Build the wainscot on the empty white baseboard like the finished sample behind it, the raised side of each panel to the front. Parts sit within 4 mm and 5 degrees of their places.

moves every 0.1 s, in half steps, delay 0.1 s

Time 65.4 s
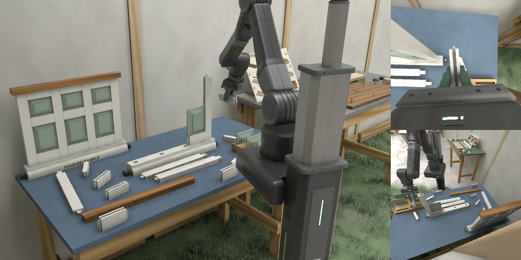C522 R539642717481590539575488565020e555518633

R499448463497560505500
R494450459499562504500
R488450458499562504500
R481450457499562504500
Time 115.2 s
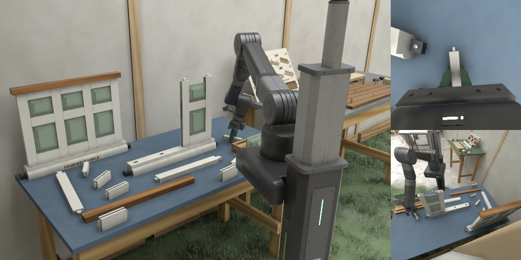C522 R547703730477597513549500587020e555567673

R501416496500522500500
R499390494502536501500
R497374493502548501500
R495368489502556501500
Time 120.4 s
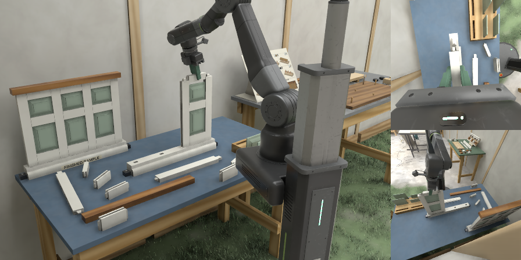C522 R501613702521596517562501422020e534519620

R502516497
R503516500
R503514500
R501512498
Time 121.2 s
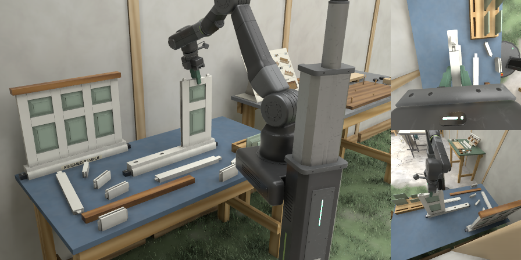C522 R502618702520597517563501422020e533520622

R501502498500500500516
hold
hold
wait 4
R503500500
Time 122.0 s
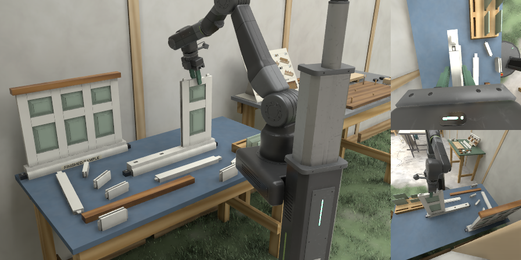C522 R501618702520597516563500422036e533520622

R503488500
R501474498
R502458497
R505440493
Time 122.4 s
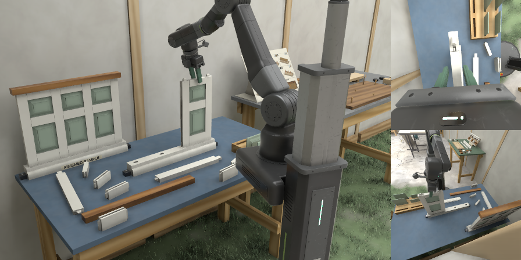C522 R501615702520597517562500422036e533519621

R512436486499500502520
R520446475498500503500
R533468460498500503500
R545494443495502504500
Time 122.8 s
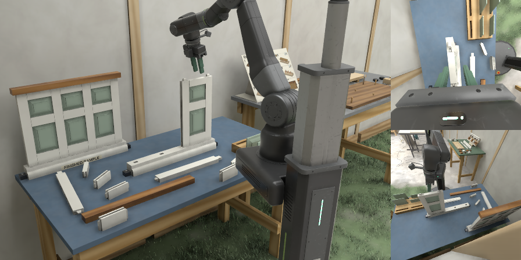C522 R504603698518597516563501422036e538515616

R550522435495502504500
R551544438497500505500
R540556450497500505500
R525558468495500504500
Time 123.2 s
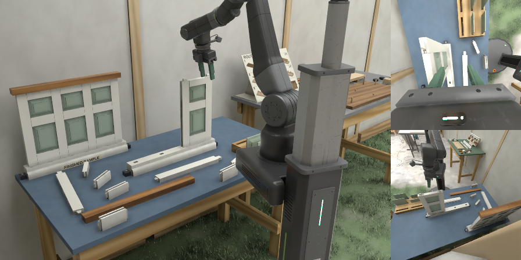C522 R515609685515598513562501422056e546509608

R510548485
R505534493
R502518497
R501506498
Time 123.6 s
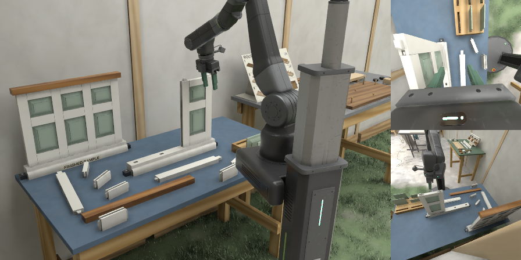C522 R517619682514598511562500422056e546509609

R501500498
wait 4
R503498500
hold
hold
hold
B498503503
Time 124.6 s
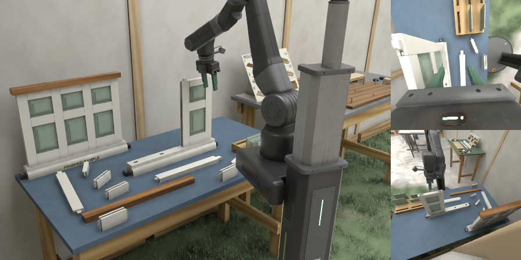C522 R517619682514598511562500422056e545509609

B493511513
B486523526
R497498493 B479534538
B473542548
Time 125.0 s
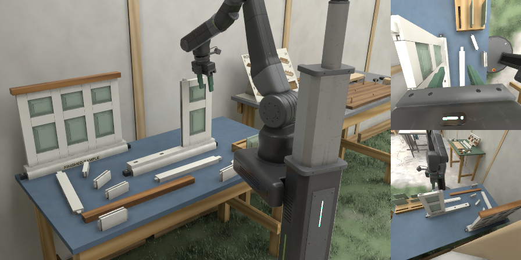C522 R509619675513599511565500424056e540509603

B469547555
B467550558
B467549557
B469546554
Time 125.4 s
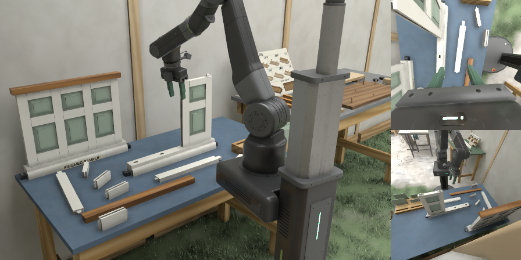C522 R476619643512598513577500436056e519509577

B473540547
B479532537
B487521525
B494509512
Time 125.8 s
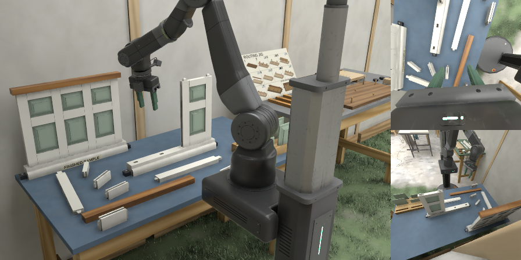C522 R452619609510598515585500448056e504509551

hold
hold
hold
hold
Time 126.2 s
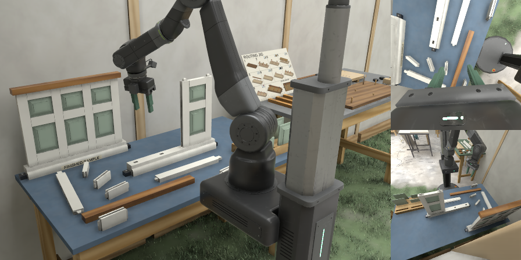C522 R450619605509598515586500449056e503509547

hold
hold
hold
R507486500500500500480
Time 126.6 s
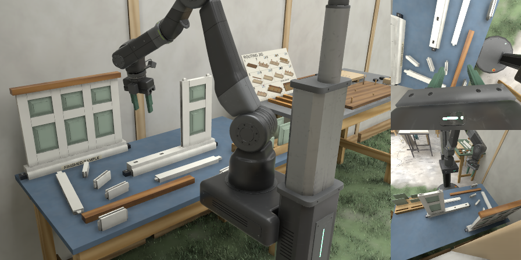C522 R450620605509598515586500449056e503509547

R517474503500496500500
R534482511500486500500
R553498517500474500500
R566520523502460499500
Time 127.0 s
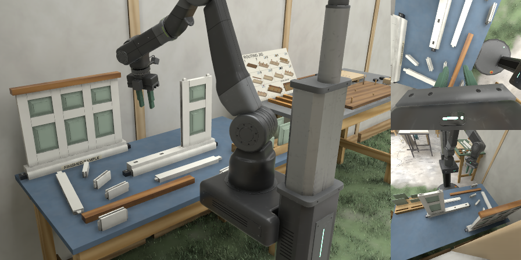C522 R455616606508598516590500456036e506508547

R572536524503450501500
R572546524503442501500
R572550524503438501500
R566550523502436499500
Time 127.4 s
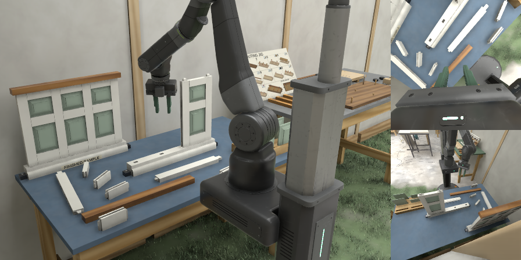C522 R470625612501598519600500494036e513506548

R562550521502434499500
R558550519503434501500
R556548518503434501500
R554548516503434501500
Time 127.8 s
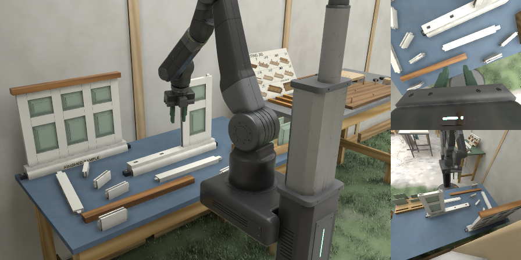C522 R483636617491598519590500543036e515506554

R552548516503434501500
R553548515501434502500
R553548515501434502500
R553548515503434501500
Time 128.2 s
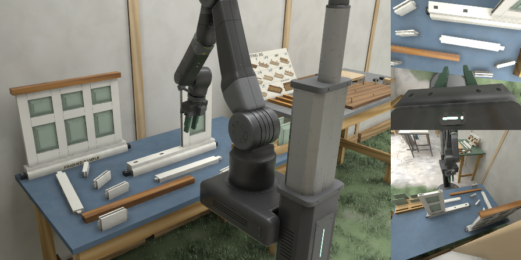C522 R495647620481597513559501581036e517510565

R551548514503434501500
R552550513501432502500
R555552514500432500500
R559554513500434500500
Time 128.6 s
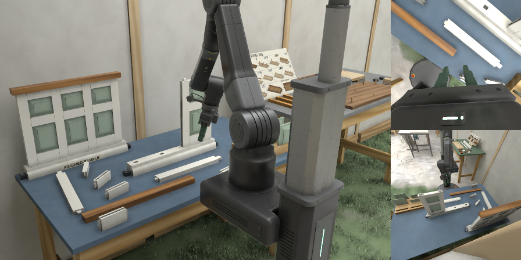C522 R506659624476597503513500599036e520516580

R561554515501434502500
R563558515501434502500
R564562517501436502500
R563564515499440503500
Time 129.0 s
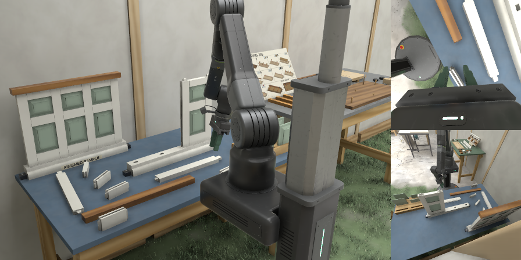C522 R520672628476597491464500593036e526527596

R561560515500448500500
R551552511500462500500
R536544507500474500500
R523532506502486499500
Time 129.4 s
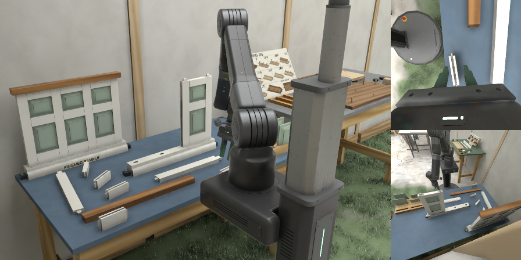C522 R532684631480596482434500575036e532539610

R514522503
R506510498
R501502497
hold
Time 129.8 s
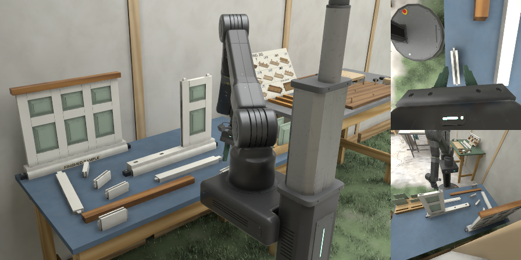C522 R535689632481597482431500573036e534544613

hold
hold
hold
R498498497
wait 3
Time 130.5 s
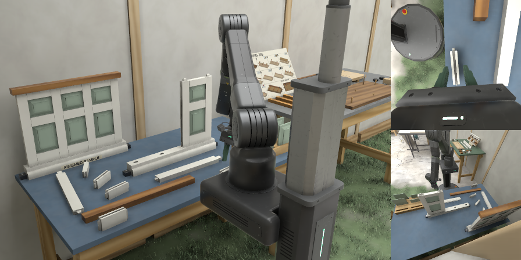C522 R534689632481597482431500573036e533544613

R498512494
R499528491
R500544493
R499550496
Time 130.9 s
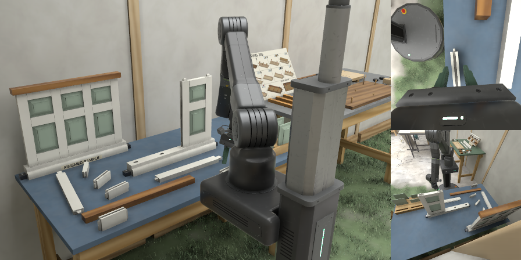C522 R534693631481597482431500573036e533547615

R501542497
R501526497
R501512497
hold
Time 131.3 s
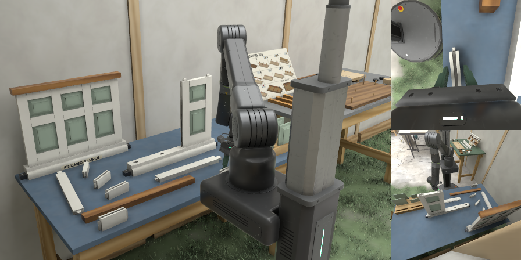C522 R534701631481597482431500573036e533554620

hold
R499498498500500500465
hold
hold
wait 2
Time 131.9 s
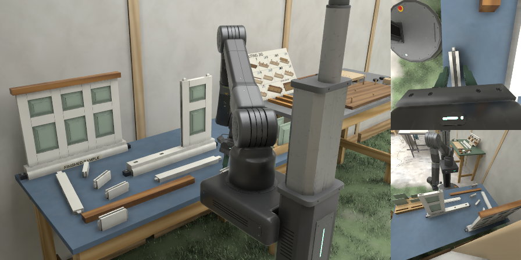C522 R534701631481597482431500573024e533555620

hold
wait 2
R499482498
R497464499500502500500
R488444503500516500500
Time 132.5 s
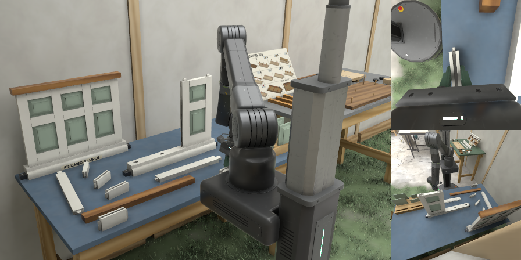C522 R534700631481597482431500573020e533554619

R480428509500534500500
R472418516500550500500
R467416520500558500500
R463420520500564500500
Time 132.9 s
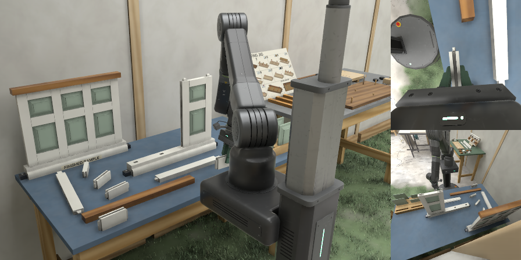C522 R530686633477597487451500587020e532541611

R463426520500566500500
R464430522500566500500
R466432521500566500500
R468436521501566502500
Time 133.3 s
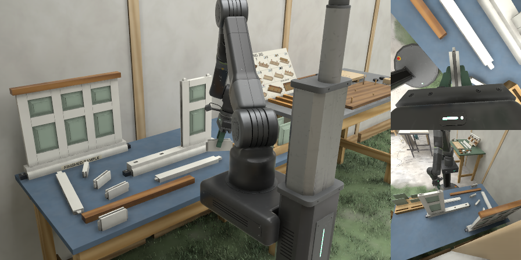C522 R522669638474597499498500600020e530528599

R470438520501566502500
R470440520500566500500
R469442518500566500500
R470442520500566500500
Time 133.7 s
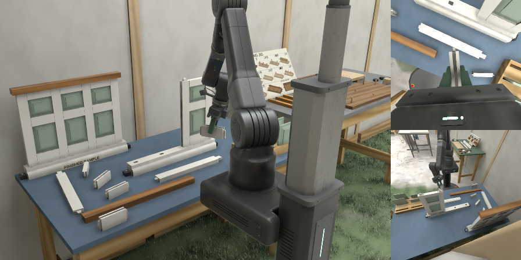C522 R515656643477597512547500589020e526520587

R470442520500566500500
R470442520500566500500
R471442517501566502500
R472442519501568502500
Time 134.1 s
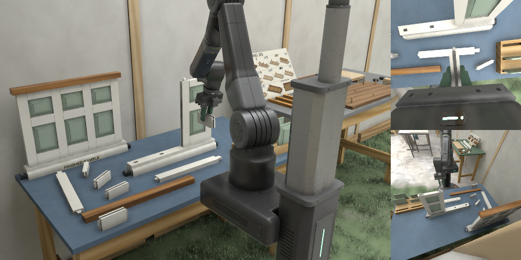C522 R509643648486597522583500555020e523514577

R472444519500568500500
R470442520500568500500
R467442520501566502500
R467440522501566502500
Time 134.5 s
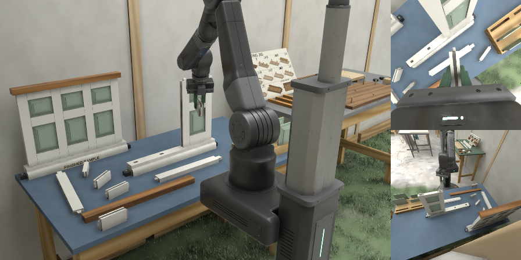C522 R502631653498597526600500508020e520512571

R465438523500566500500
R462438526500566500500
R459438528500566500500
R458440531501562502500
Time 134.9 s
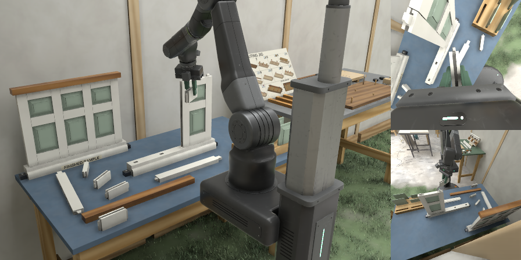C522 R494617658511597524591500459020e515513571

R456446532501554502500
R461458531500540500500
R465470531500528500500
R475482524500514500500
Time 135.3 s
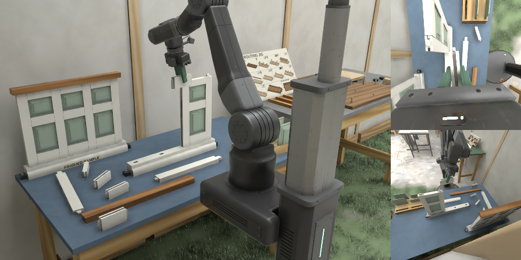C522 R485606666519597518567500426020e509518576

R485492517
R494496509
R498498501501500502500
hold
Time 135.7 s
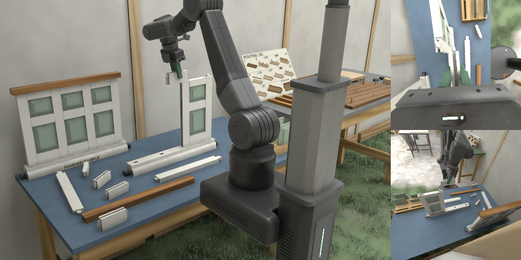C522 R481604670520597516563500422020e506521580

hold
hold
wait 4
R494498509
R486498519
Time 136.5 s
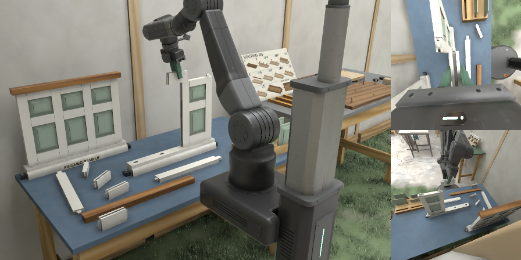C522 R480604670520597516563501422020e506521580

R479500526
R477500530
R481500525
R486502519
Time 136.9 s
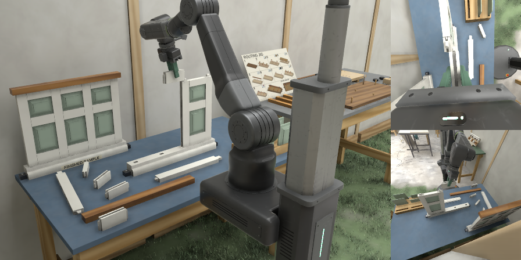C522 R476604676520597516562500422020e502526585

R491500511
R496502505
R498502501
R502506499
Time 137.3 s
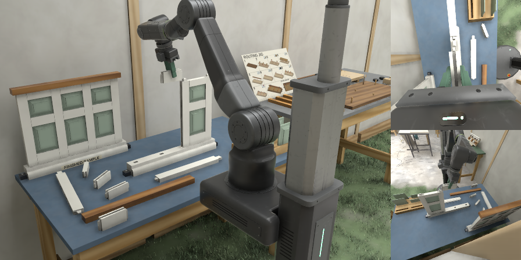C522 R474604679520597516563500422020e500529588

R501510497
R501512497
R501514497
R502520499
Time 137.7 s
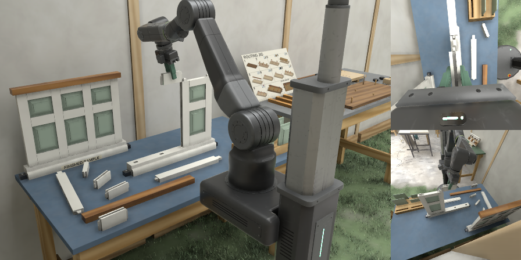C522 R474607680520597516562500422020e500530588

R502532499
R501546497
R501564497
R501578497
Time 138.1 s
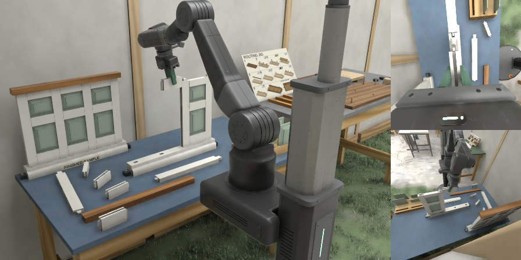C522 R474614680520597516563500422020e499532589

R502590499
R502600499
R502604499
R501604497
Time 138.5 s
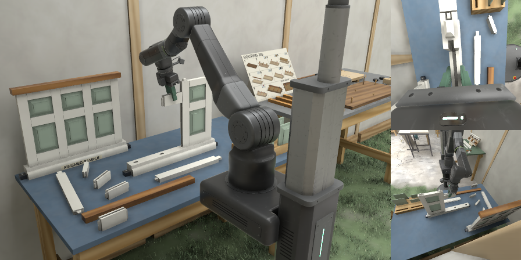C522 R474634680520597516562500422020e496538594

R501604497
R501602497
R502602499
R502602499
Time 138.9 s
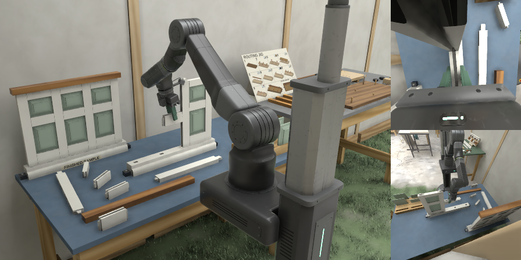C522 R474658680520597516562500422020e491548600

R501592497
R501580497
R502562499
R504548502
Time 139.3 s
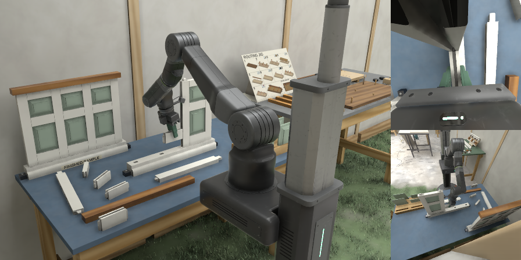C522 R474679680520597516562500422020e488561606

R504530502
R503520501
R503512501
R503510501
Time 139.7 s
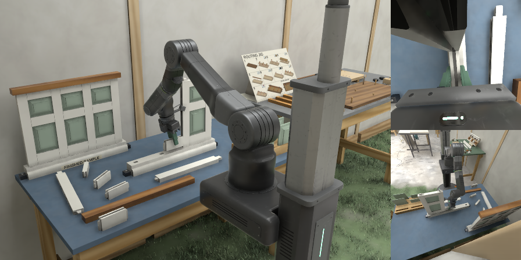C522 R474687680520597516562500422020e486566609

R503508501
R503506501
hold
hold
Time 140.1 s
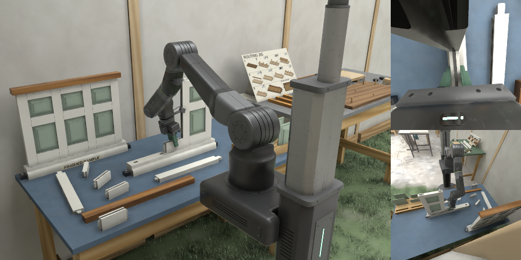C522 R474689680520597516562500422020e486568609

R503502501500500500515
hold
hold
hold
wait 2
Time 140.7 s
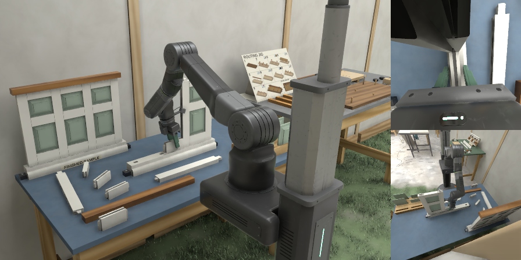C522 R475690680520597516562500422035e486568609

R501488497
R501474497
R502458496
R504442492
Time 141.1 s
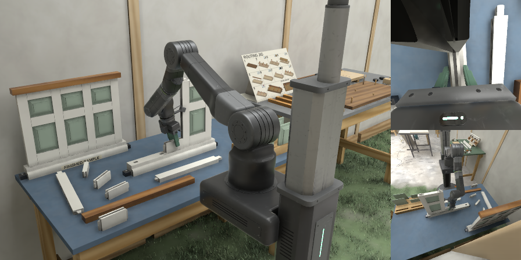C522 R475687680520597516562500422035e487566609

R515438480500500500497
R533446459
R549460440
R559470426
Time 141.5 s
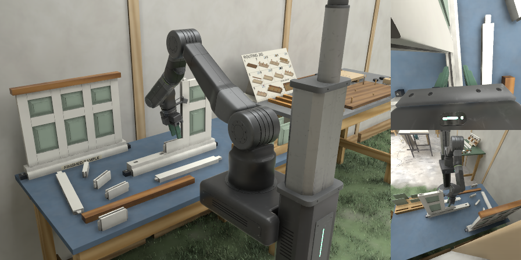C522 R478675676520597517563501422035e490554604

R570480424
R577484431
R586486452
R596486478
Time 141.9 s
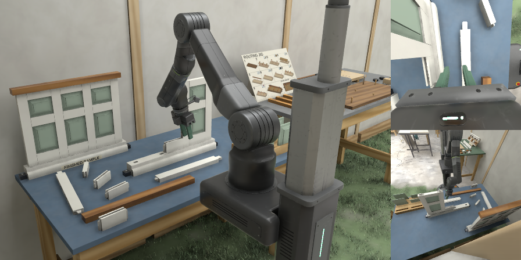C522 R493670660520597517563501422032e497540597

R603486503
R603486520
R602488533
R598488542
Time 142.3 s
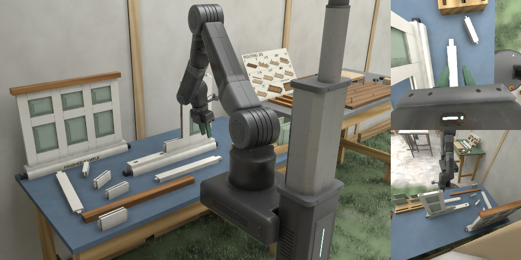C522 R515667660520597516562501422032e510535599

R595488547
R591488549
R591488552
R588488556
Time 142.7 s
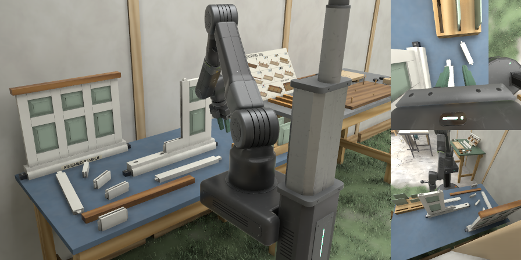C522 R536665670520597516562500422032e523536605

R587488557
R585490558
R585490558
R586490560
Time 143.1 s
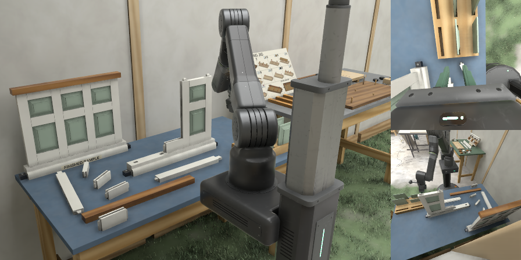C522 R555663683520597516562500422032e535540611

R586490560
R586490560
R585492561
R585494561
